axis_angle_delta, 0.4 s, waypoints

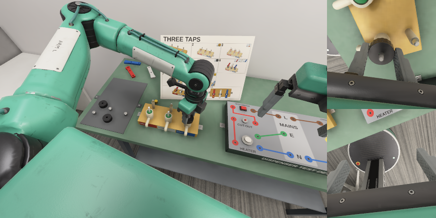R 395 -156 288, 0 0 -100, 0 -100 0, 110. L 450 74 84, 0 1 -100, 95 -32 -1, 41. Base. Head 25 52. Camera 123 32 544, 55 26 -79, 43 -90 0

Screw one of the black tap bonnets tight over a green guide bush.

right position: 0.0 0.0 0.0
left position: 0.0 -0.1 0.0; gripper: 3.1
base: 0.0 0.0 0.0
